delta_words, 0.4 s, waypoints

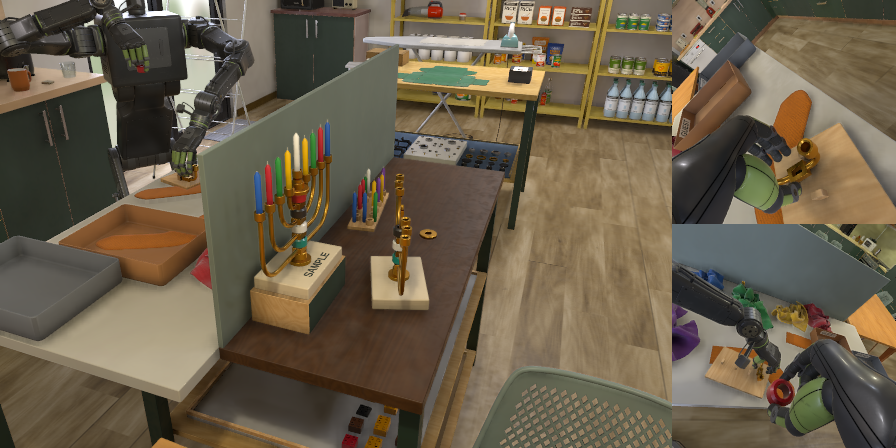R -614 372 1851, 10 99 12, 73 1 -69, 16, tips 15 25 124, 15 67 125, 7 45 63, -10 43 56, -22 42 51. L -478 671 1732, 0 100 0, 51 0 86, 34, tips 15 -22 125, 21 -71 125, 4 -72 125, -12 -72 122, -28 -74 109. Base. Camera 1542, 0 45 89, 100 0 0

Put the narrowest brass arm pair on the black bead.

R right 1 close 15t501517496i502483495m500500500r500500500l500500500 L down 3 close 1t500500500i500500500m500500500r500500500l500500500
